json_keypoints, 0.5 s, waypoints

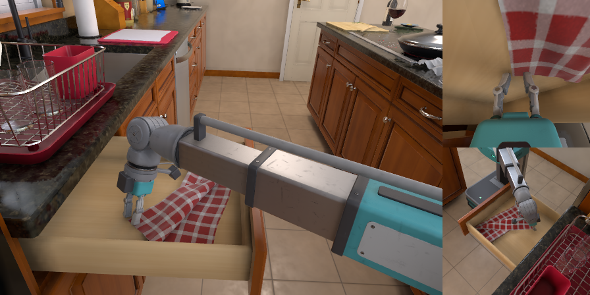R 384 669 776, -24 23 -94, -68 -73 0, 24. Camera -107 468 1244, 87 1 -50, 3 -100 3
{"arm": {"points": [413.1, 641.2, 889.5, 399.0, 684.5, 776.4, 369.1, 652.5, 776.3]}}

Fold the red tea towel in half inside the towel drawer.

{"arm": {"points": [406.8, 634.7, 887.4, 385.9, 671.1, 774.3, 369.5, 653.4, 774.2]}}
